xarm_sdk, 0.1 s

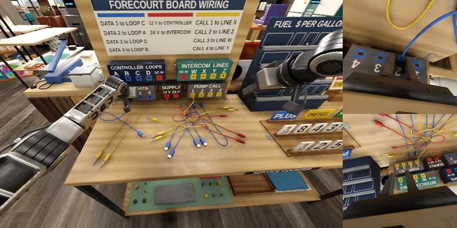R 445 -330 239, 64 0 -77, 0 100 0, 28. L 709 135 67, 66 -5 -75, 7 100 0, 27. Base. Head -8 43. Camera 122 -11 469, 73 -10 -68, -13 -99 0
right.set_servo_cartesian([445.2, -329.7, 239.0, 179.8, 40.0, 179.9])
right.set_gripper_position(217)
left.set_servo_cartesian([709.2, 135.0, 67.0, -179.7, 41.6, 176.4])
left.set_gripper_position(207)
base.move(0.0, 0.0, 0.0)
head.move(-7.7, 43.0)

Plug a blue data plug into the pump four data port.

right.set_servo_cartesian([445.2, -329.7, 238.9, 179.8, 40.0, 179.9])
left.set_servo_cartesian([704.1, 135.7, 71.7, -179.8, 41.6, 176.4])
head.move(-7.7, 42.8)
